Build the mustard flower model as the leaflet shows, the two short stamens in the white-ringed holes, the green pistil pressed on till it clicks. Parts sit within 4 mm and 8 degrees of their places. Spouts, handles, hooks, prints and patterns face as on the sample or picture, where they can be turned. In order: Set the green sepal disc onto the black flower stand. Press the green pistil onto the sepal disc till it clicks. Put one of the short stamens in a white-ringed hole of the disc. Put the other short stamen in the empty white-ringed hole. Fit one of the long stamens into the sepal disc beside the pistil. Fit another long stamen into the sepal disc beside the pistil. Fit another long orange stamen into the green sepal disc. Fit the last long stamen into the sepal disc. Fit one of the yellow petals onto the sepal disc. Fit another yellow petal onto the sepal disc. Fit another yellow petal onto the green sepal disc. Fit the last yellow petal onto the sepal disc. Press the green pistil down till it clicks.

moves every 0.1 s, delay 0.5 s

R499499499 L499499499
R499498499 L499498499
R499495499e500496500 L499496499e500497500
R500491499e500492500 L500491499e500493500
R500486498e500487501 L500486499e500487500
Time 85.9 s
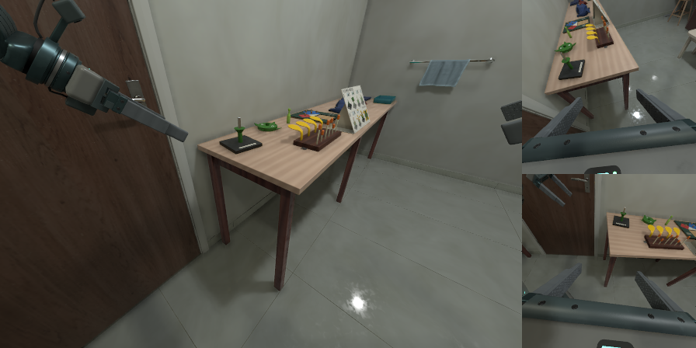C532 R584518309449562559575498567128e667539237 L447534352552565556570506429128e359552292 E496531

R500481498e500482501 L500481499e500482500
R499476498e500477500 L500476499e501478501
R499472499e499471498 L499472499e501475502
R499467499e499466496 L499467499e502471502
R500467499e499467498 L499467498e501470501
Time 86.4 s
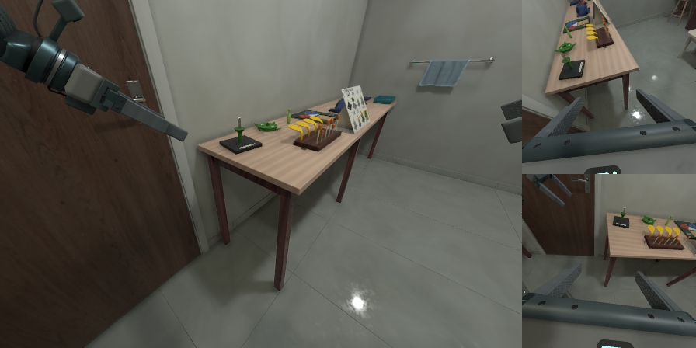C532 R584518309449562559575498567128e666537237 L447533352551565556570506429128e359551292 E496531

R500469499e500469499 L500469498e501471501
R500470499e500471501 L500470498e500471500
R499470499e500471501 L500470499e500472500
R499470499e500471500 L499470499e500472500
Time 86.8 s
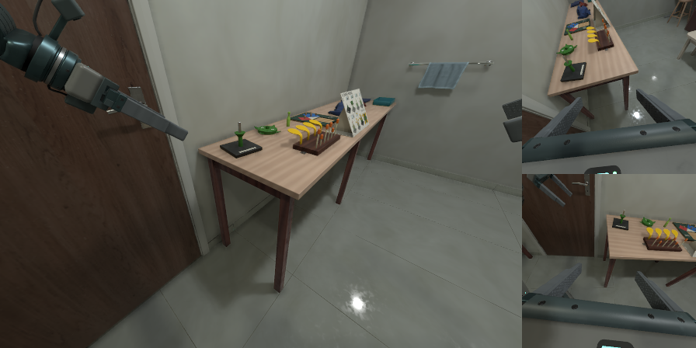C532 R584517308449562559575498567128e666538237 L447533352551565556570506429128e359551292 E496531

R499472499e500472500 L499471499e500473500
R499471499e500471500 L499471499e500473501
R499470498e500471500 L500470499e500472501
R500470498e500471501 L500471499e500472500
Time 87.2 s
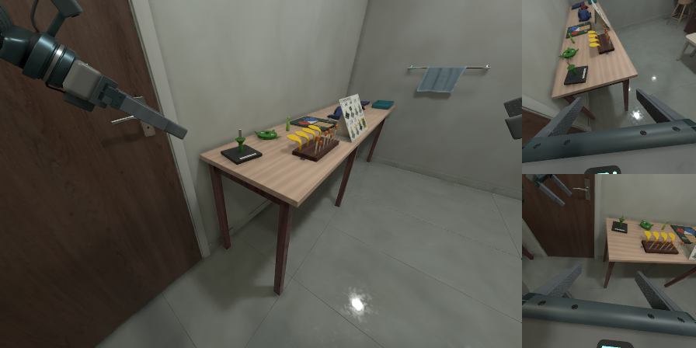C532 R584517309449562559575498567128e666537236 L447532352551565556570506429128e360551293 E496531

R500470498e500470500 L500470499e500471500
R500469499e500469500 L499469499e500471500
R499468499e500468500 L499468499e501470501
R499469499e500469501 L499469498e500470500
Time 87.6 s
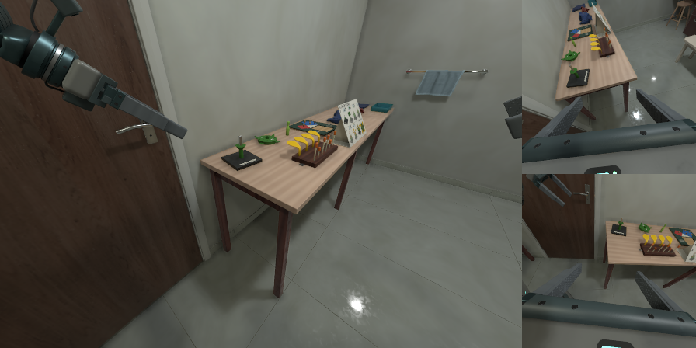C532 R584517309449562559575498567128e666537236 L447532352551565556570506429128e360550293 E496531

R499468499e500469501 L499469498e500470500
R499470499e500471501 L499470498e500471500
R499471499e500471500 L500471499e500472500
R499471498e500471500 L500470499e501472501
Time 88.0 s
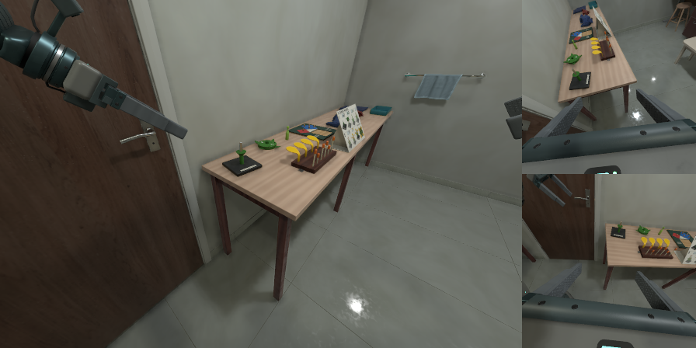C532 R584517308449562559575498567128e666537236 L447532352551565556570506429128e360550293 E496531

R500469498e500470499 L500469499e501471501
R500470498e500471500 L499470499e500472501
R500470499e500471501 L499470499e500472500
R499471499e500471501 L499471499e500472500
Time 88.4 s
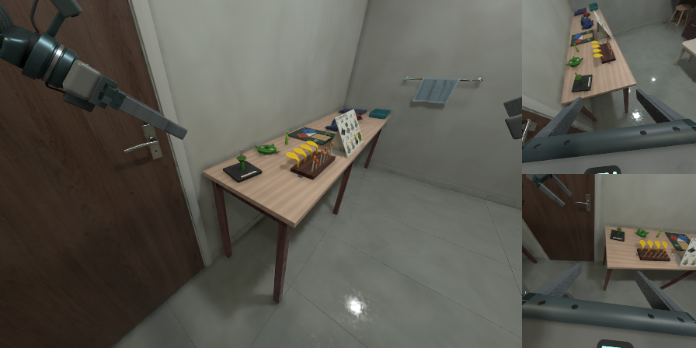C532 R584517309449562559575498567128e666537236 L447532352551565556570506429128e359551293 E496531

R499471499e500471501 L499471498e500472500
R499470499e500470500 L499470498e500471500
R499469498e500470500 L499470498e500471500
R499470498e500470500 L500470499e500471501
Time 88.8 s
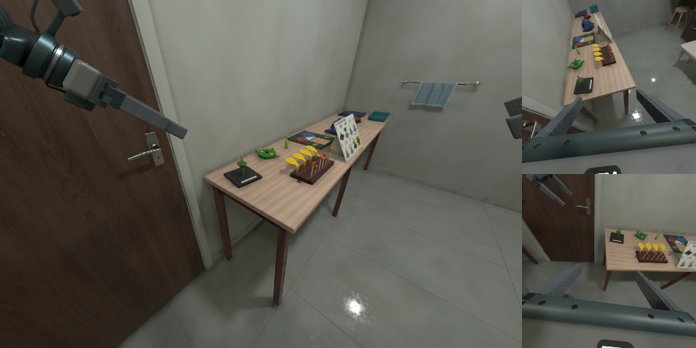C532 R584517308449562559575498567128e666537236 L447532352551565556570506429128e360550293 E496531

R499469498e500469500 L500469499e501471501
R500469499e500469500 L500469499e501470501
R500469499e500470501 L499469499e500471500
R500471499e500472501 L499471498e500472500
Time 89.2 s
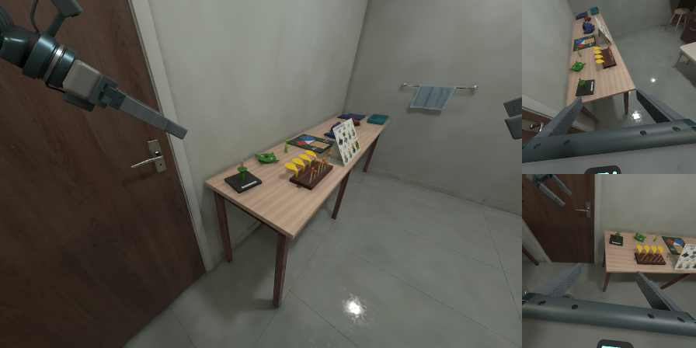C532 R584517309449562559575498567128e666536236 L447532352551565556570506429128e359549292 E496531

R499475498e501476502 L499475498e499475499
R499479498e501480503 L499479498e499479499
R499484498e501485503 L499485499e499484499
L499490499
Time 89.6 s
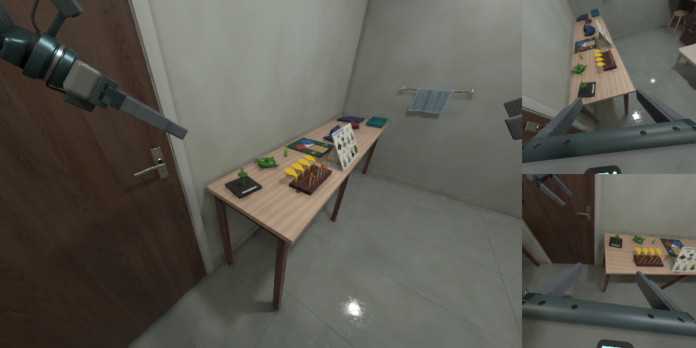C532 R584517308449562559575498567128e666536236 L447532352551565556570506429128e360549293 E496531

hold
hold
hold
hold
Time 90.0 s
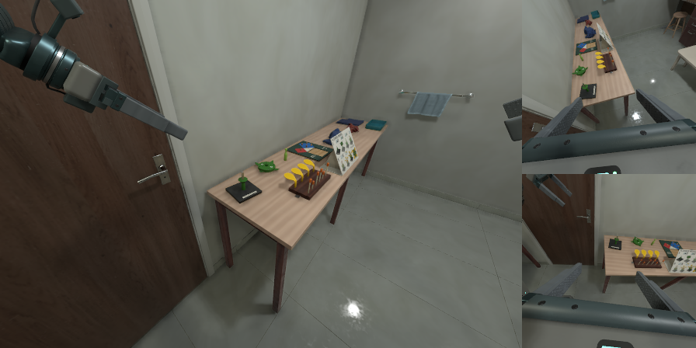C532 R584518308449562559575498567128e666538237 L447533352551565556570506429128e359551292 E496531

B501498500
B504494501
B507489502
B510484503
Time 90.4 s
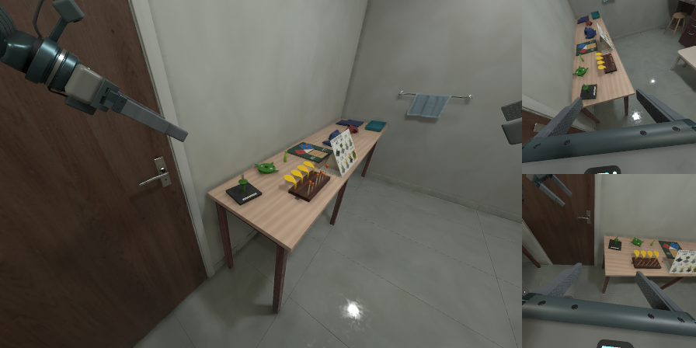C532 R584518308449562559575498567128e666539237 L447534352551565556570506429128e359551292 E496531

B513480504
B516475505
B519471506
B521467506
B524464507
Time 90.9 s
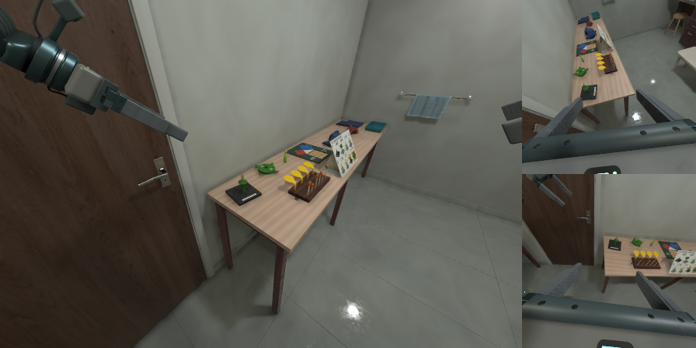C532 R584518309449562559575498567128e667538238 L447533352552565556570506429128e360551293 E496531

L501499499 B526460507
B528457508
B530453509
R501499499 B533450510
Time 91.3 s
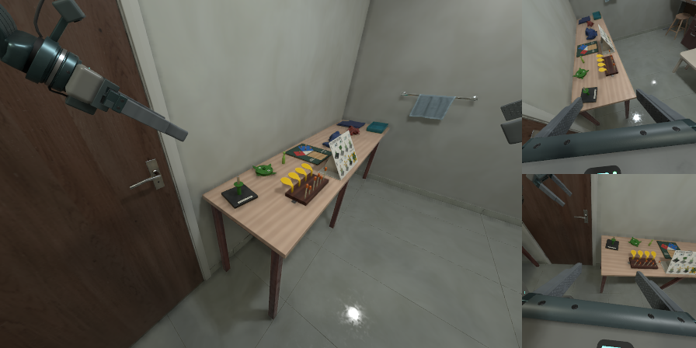C532 R584518309449562559575498567128e667538237 L447534352552565556570506429128e360551292 E496531

B535447510
B537444510
B538442511
B539440512
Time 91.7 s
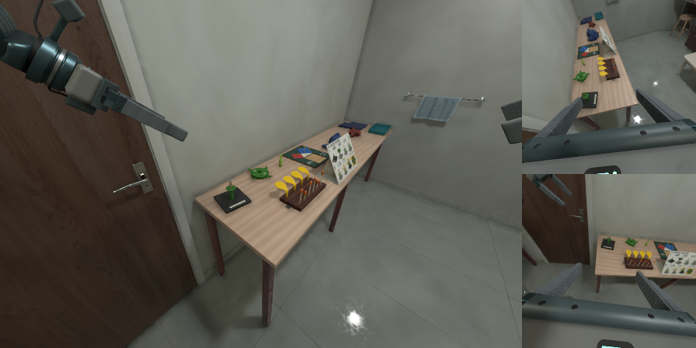C532 R584518309449562559575498567128e669538240 L447534352552565556570506429128e362551294 E496531

B540439512
B541437512
B542436512
B542435512
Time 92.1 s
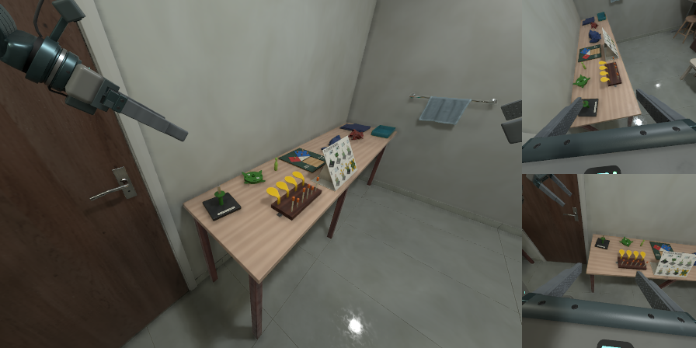C532 R584518309449562559575498567128e667538237 L447534352552565556570506429128e359551292 E496531

B543435512
B543435513
B543436513
B542436512
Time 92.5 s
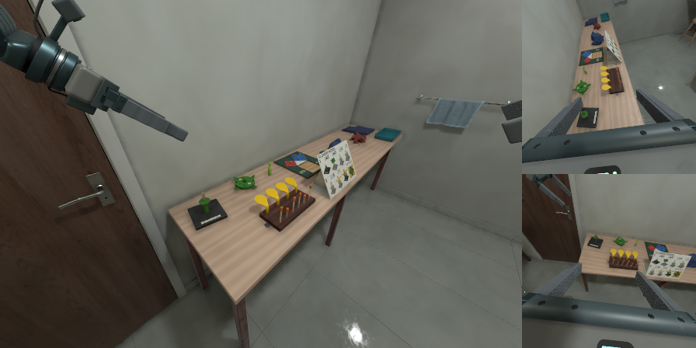C532 R584518309449562559575498567128e670538240 L447533352551565556570506429128e362551294 E496531

B542437512
B541437512
R499499498 B540439512
B538441511
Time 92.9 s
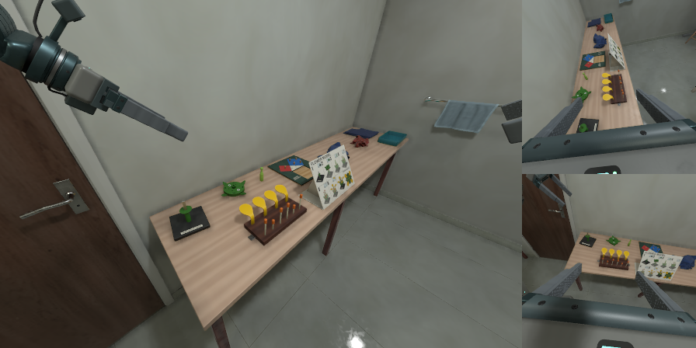C532 R584518309449562559575498567128e666538237 L447533352551565556570506429128e359551292 E496531

B537443511
B536446510
B534448510
B532451509
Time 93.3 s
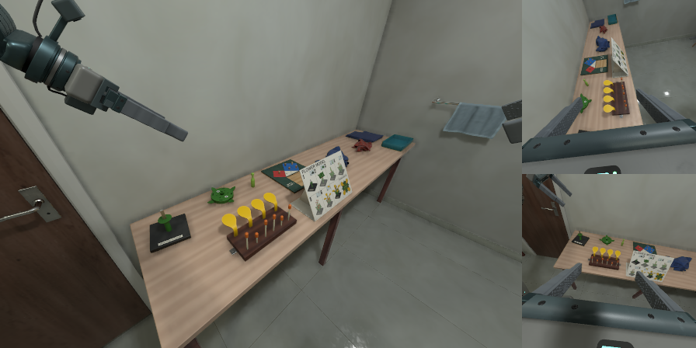C532 R584518308449562559575498567128e666538237 L447533352551565556570506429128e359551292 E496531

B530454509
B527458508
B525461507
B523465507
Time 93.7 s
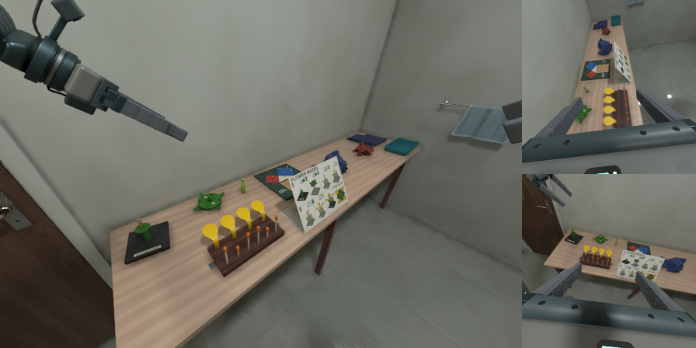C532 R584518308449562559575498567128e666538237 L447533352551565556570506429128e359551292 E496531

B520469506
B517474505
B514478504
B512482504
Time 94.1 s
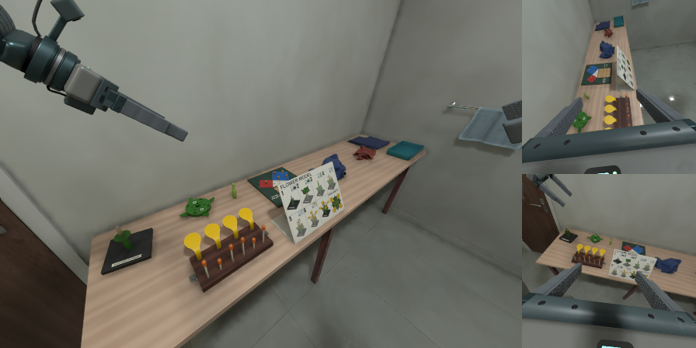C532 R584518308449562559574498567128e668538238 L447533352551565555570506429128e360551292 E496531

B509486503
B506491502
B503496501
hold
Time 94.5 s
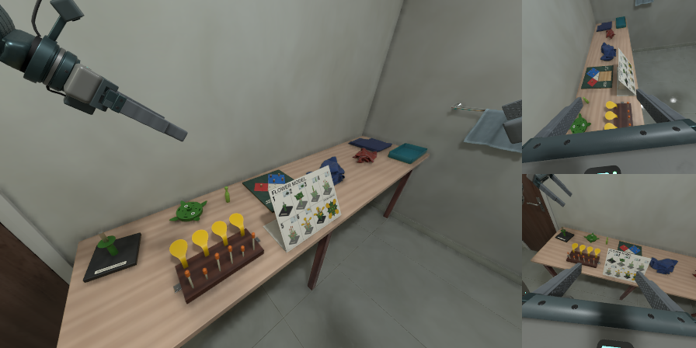C532 R584518308449562559574498567128e667538237 L447533352551565556570506429128e359551292 E496531

hold
hold
hold
hold
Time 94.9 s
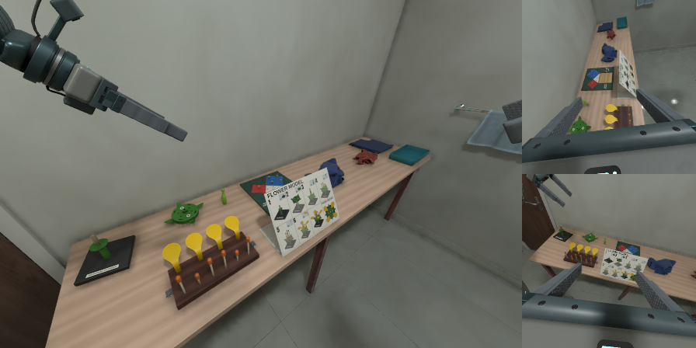C532 R584518308449562559574498567128e666538236 L447533352551565556570506429128e358551291 E496531

E504501
E523507
E555516
E589527
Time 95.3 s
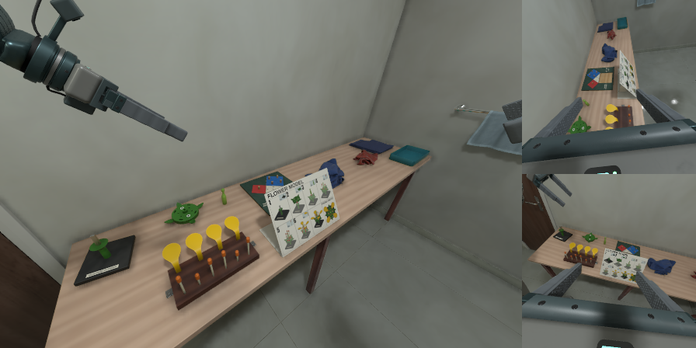C532 R584518308449562559575498567128e667538237 L447533352551565556570506429128e359551292 E496531

E615535
E625538
E617535
E591527
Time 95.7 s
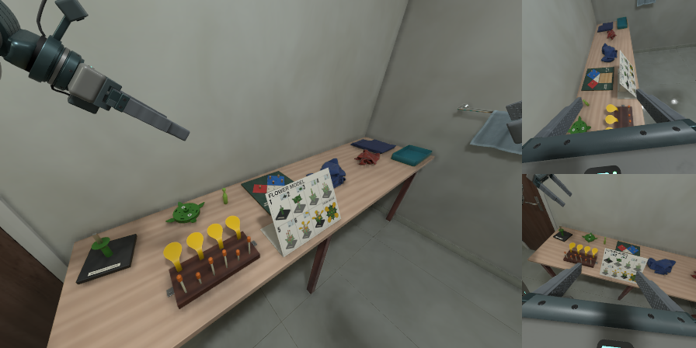C532 R586518307450562560576498565128e666538233 L450533353553565554568506427128e360551295 E497531

hold
hold
hold
hold
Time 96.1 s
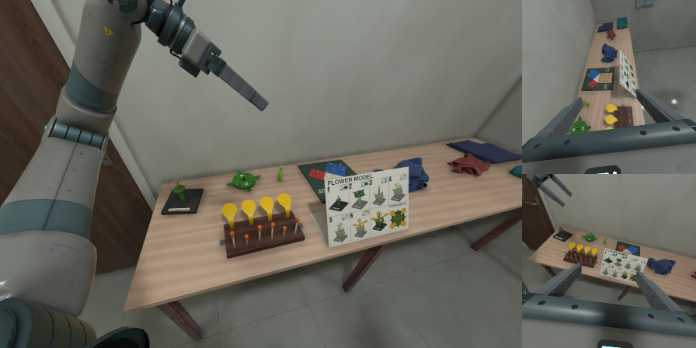C539 R612515267479562575596498529128e656535167 L506530364570565529533506406128e401548347 E521539

hold
hold
hold
L498506505500500500460
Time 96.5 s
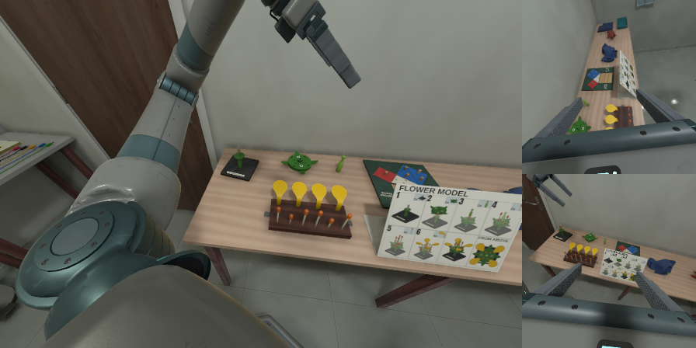C545 R619513232503562578600498498128e630533123 L548528357576565506502506400128e443546373 E539544

L498514512500500500460
L499528523500499499460
L499539533499499499500
L499548540499498499500
L498553545499498499500
L498555546500498499461
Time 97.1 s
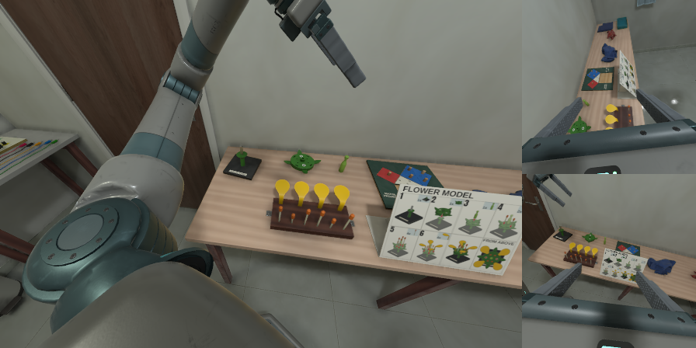C545 R619513231503562578600498497128e630533123 L549528357576565505502506400128e444546374 E539544

L499556546500498499500
L499556546500498499500
L499556547499498499500
L499556547499498499500
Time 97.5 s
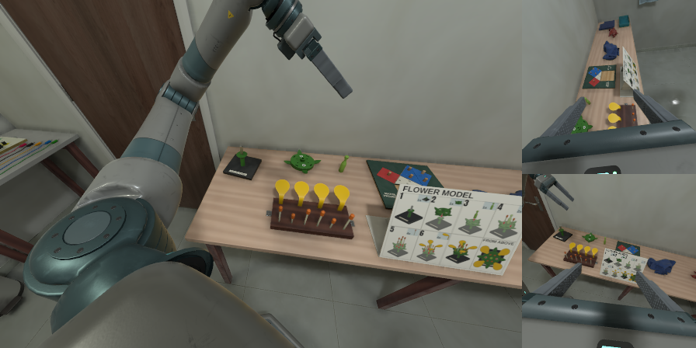C545 R619513231503562578600498497128e630533123 L549539366576565505502505400098e438554373 E539544

L499556547499498499500
L499556547500497499500
L499557547500497499500
L499557547500497499500
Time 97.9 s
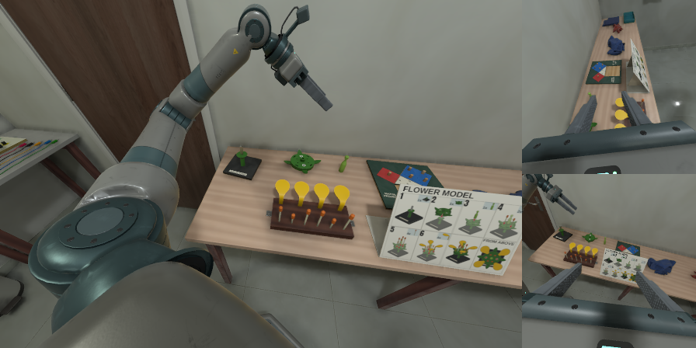C545 R619513231503562578600498497128e630533122 L549556380577564506504504400059e431566371 E539544

L499557547
L499556547500498499500
L499556547499498499500
L500556547499497499500
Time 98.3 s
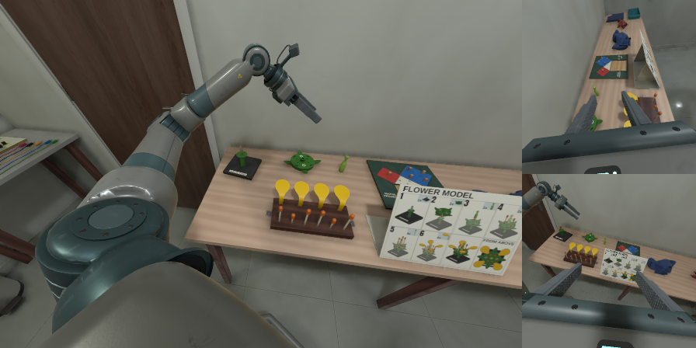C545 R619513231503562578600498497128e630533122 L549574395577563506506503400059e428575369 E539544

L499556547
L499557546500497499500
L499557545
L500559542500498499500
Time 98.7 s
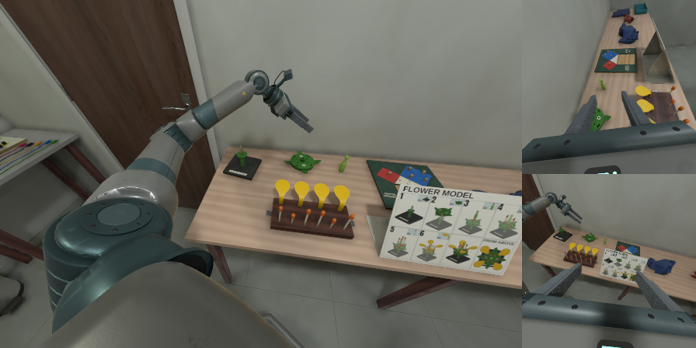C545 R619512231503562578600498497128e630533122 L549592410578563508508502400059e428582367 E539544

L500560539500498499500
L500564531500498499500
L501567523
L505566513
